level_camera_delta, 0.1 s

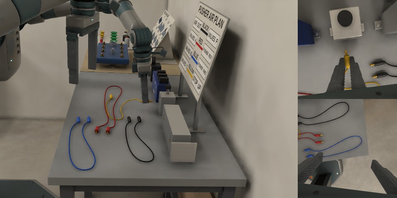R -165 325 961, 0 100 0, -21 0 -98, 128. L 24 549 1329, 13 99 1, 9 0 -100, 13. Base. Camera 604, 3 38 92, 100 -7 0

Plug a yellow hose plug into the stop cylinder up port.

R500500500 L510500497500500500488 B500500500
